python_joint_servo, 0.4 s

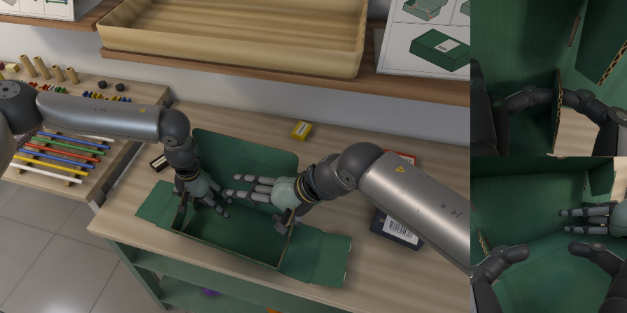R joints 104 51 -109 110 -48 21 67, 520 -110 128, 2 56 -83, 2 83 56, 43, tips 0 -31 129, 23 102 129, 0 30 131, -23 102 129. L joints 98 21 -111 94 -69 3 79, 548 88 26, 7 -1 -100, -10 99 -2, 0, tips 0 18 126, 23 -86 142, 0 1 126, -23 -81 144. Torso joints 692. Base. Camera 142 -216 763, 61 27 -75, 35 -94 -6
right.servo_j([1.817, 0.887, -1.904, 1.916, -0.834, 0.365, 1.168])
right.gripper.move(0.043)
right.move_thumb(0.000, -0.031, 0.129)
right.move_index(0.023, 0.102, 0.129)
right.move_middle(0.000, 0.030, 0.131)
right.move_ring(-0.023, 0.102, 0.129)
left.servo_j([1.716, 0.364, -1.945, 1.645, -1.211, 0.049, 1.377])
left.gripper.move(0.000)
left.move_thumb(0.000, 0.018, 0.126)
left.move_index(0.023, -0.086, 0.142)
left.move_middle(0.000, 0.001, 0.126)
left.move_ring(-0.023, -0.081, 0.144)
torso.move(0.692)
base.move(0.000, 0.000, 0.000)

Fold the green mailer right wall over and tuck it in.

right.servo_j([1.931, 0.941, -1.937, 1.897, -1.043, 0.403, 1.069])
right.move_index(0.023, 0.103, 0.129)
left.servo_j([1.701, 0.365, -1.953, 1.634, -1.200, 0.046, 1.370])
left.move_thumb(0.000, 0.005, 0.121)
left.move_index(0.023, -0.089, 0.140)
left.move_middle(0.000, 0.020, 0.114)
